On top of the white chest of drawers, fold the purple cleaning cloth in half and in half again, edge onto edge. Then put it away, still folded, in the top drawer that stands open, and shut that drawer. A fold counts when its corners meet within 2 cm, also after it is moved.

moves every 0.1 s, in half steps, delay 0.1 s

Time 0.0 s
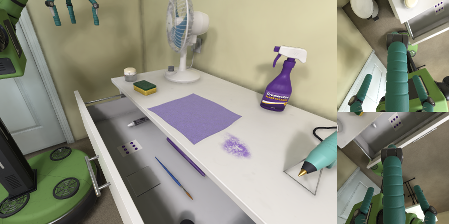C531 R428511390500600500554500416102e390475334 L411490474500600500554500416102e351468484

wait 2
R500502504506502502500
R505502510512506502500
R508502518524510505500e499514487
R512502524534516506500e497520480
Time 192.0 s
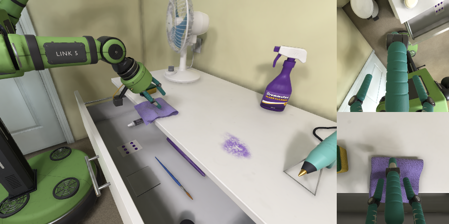C531 R488567380550579535582469452050e400518322 L412490474500600500554500416102e352468484

hold
R502500501
hold
R500500500502502501500
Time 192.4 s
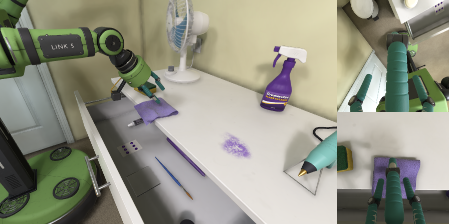C531 R487563379550579536583469453050e399518322 L412490474500600500554500416102e352468484

R497500497514520507500
R495500492528540517503
R492500488540560525500
R490498486546568530500
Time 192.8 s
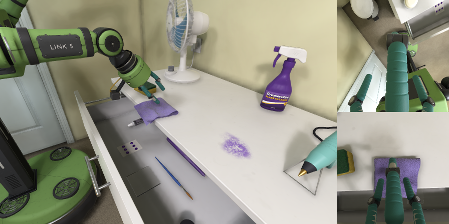C531 R487563379550578536579476443053e399517321 L411490474500600500554500416102e351468484

R490500488554574533500
R490498486558578534503
R489498485561582538500
R487498482564586541500
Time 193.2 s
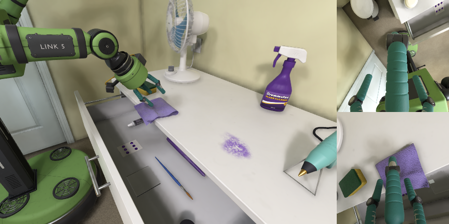C531 R485563377552577538548511413056e395514320 L411490474500600500554500416102e352468484

R487498482567586544500
R487498482567588544504
R489498483569588545500
R487500482569588545500
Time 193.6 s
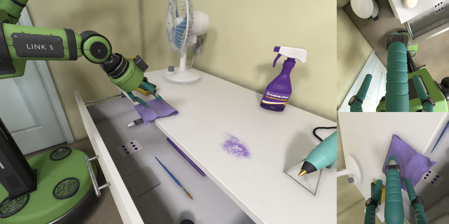C531 R483562374553574541494551414061e391511318 L411490474500600500554500416102e352468484

R487500482569586545500e479486492
R487498482568584547503e478488492
R487498482566580546500
R489496483565578543500
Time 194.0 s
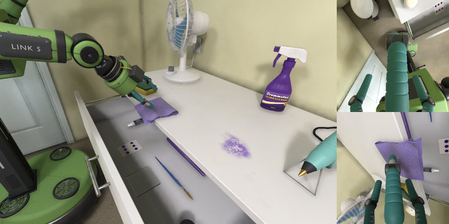C531 R481562371555572542442569458063e388508316 L411490474500600500554500416102e352468484

R489500485561572542500
R490498488560568539503
R492498488554562537500
R492502488548554533504
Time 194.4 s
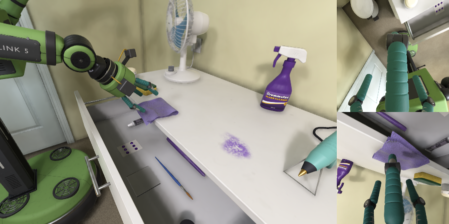C531 R479562368556570544420559509066e384505315 L411490474500600500554500416102e352468484

R488522487532536523500
R483544487
R486542491
hold
